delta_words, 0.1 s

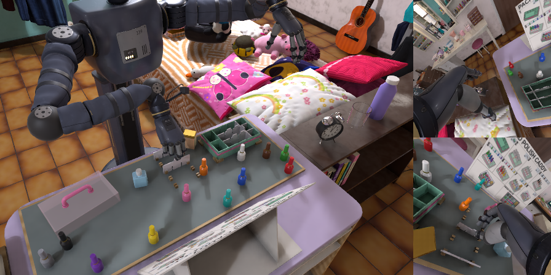R -82 744 721, 0 100 0, 54 0 -84, 10, tips 16 34 125, 24 59 125, 6 60 125, -10 40 66, -21 39 59. L 263 492 948, 0 100 0, -67 0 74, 96, tips 15 12 123, 21 -106 124, 4 -106 125, -13 -107 122, -28 -104 102. Base. Camera 831, 2 68 73, 100 -3 0

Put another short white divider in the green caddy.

R down 23 open 1t500500500i500501500m500500500r500500500l500500500 L right 0 B500500500
